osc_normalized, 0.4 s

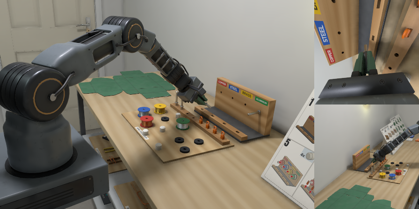R 740 188 889, 70 -19 -69, -72 -16 -68, 8. Base. Camera -59 -633 1314, 53 76 -37, 82 -57 2

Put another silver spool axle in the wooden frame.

[0.070, -0.075, 0.009, -0.317, -0.200, 0.277, 1.00, 0.000, 0.000, 0.000]
